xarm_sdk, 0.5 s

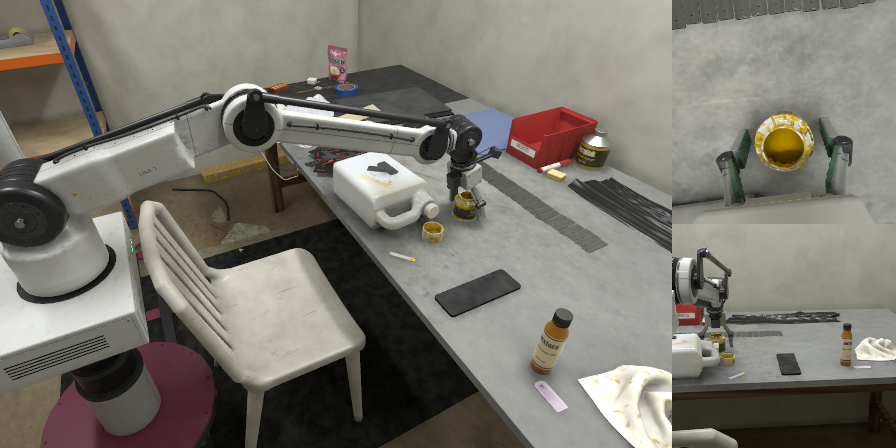R 1020 -132 24, 27 1 -96, 4 -100 1, 96. Base. Camera 273 -856 713, 34 72 -60, 90 -44 -2
arm.set_servo_cartesian([1019.5, -132.2, 24.4, 179.7, -15.8, 2.2])
arm.set_gripper_position(650)
base.move(0.0, 0.0, 0.0)

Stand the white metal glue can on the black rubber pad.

arm.set_servo_cartesian([1019.5, -132.2, 23.9, 179.7, -15.8, 2.2])
arm.set_gripper_position(357)
